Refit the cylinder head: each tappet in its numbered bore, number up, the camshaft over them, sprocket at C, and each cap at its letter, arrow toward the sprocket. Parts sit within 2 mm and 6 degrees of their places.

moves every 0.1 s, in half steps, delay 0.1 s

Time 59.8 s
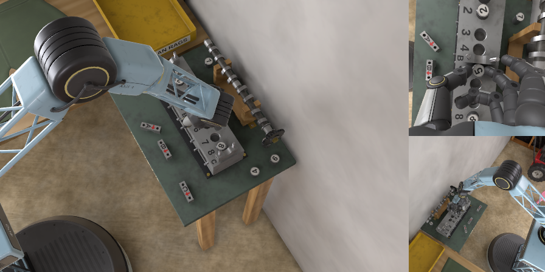C566 R495827420483590540584492553024t500479675i530560678m500526680r470475619e444669368

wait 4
R500502500
R498504501
hold
hold
hold
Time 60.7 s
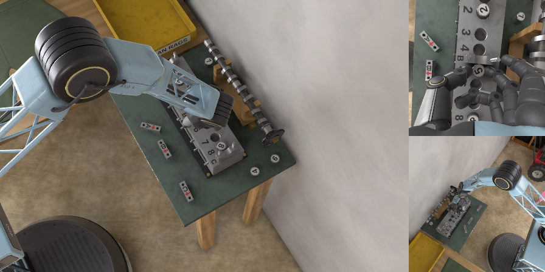C566 R494827420484590540584492553024t500479675i530560678m500526680r470475619e444669368

Rt500494500m500502500
Rt500485500m500504500
Rt500486499m500505500
Rt500485499
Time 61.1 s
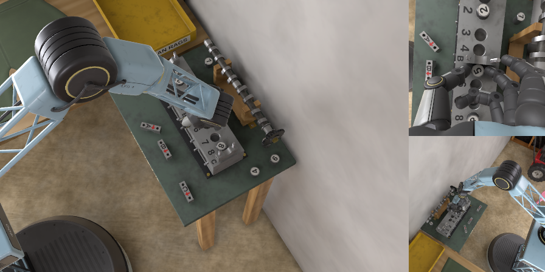C566 R494827420483590540584492553037t500469675i530560678m500529680r470475619e444669369

Rt500496500m500501499
Rt500501501m500500498
hold
Rt500503501
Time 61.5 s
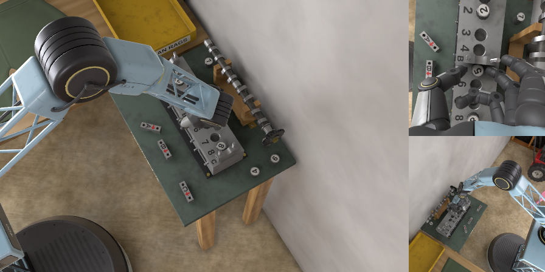C566 R494827420483590540584492553042t500465675i530560678m500530679r470475619e444669369

hold
hold
R507478490500504500500
R518458476499512502500
R533454453499522502500
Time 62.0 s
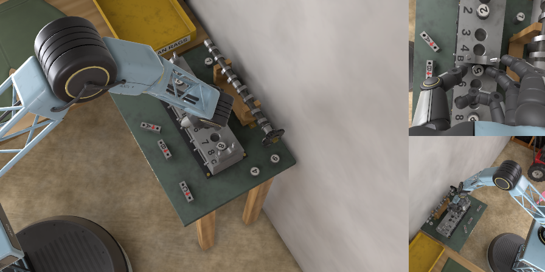C566 R495826420484590540585492552040t500467675i530560678m500530678r470475619e444668368

R546466437499530504500e502476465
R553474426498536506500e508480461
R556472425498538506500e506482466
R553470428499536504500e502484471
